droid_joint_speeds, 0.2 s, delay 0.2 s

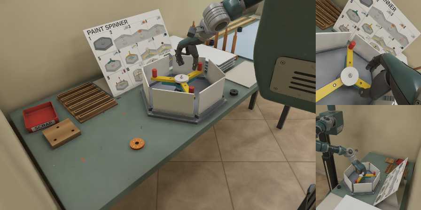R joints 65 85 -96 121 31 -47 75, 441 -339 123, -1 1 -100, 98 -19 -1, 53, tips 15 9 124, 21 76 125, 4 77 125, -11 43 55, -17 37 91. Torso joints 860. Base. Camera 59 377 529, 48 -64 -60, -82 -57 -5

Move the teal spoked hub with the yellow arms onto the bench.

[-0.01, -0.01, -0.01, -0.02, -0.02, 0.01, 0.02, 0.45, 0.000, 0.000, 0.000, 0.000, 0.000, 0.000, 0.000, 0.000, 0.000, 0.000, 0.000, 0.000, 0.000, 0.000, 0.000, 0.000, 0.000, 0.000, 0.00]
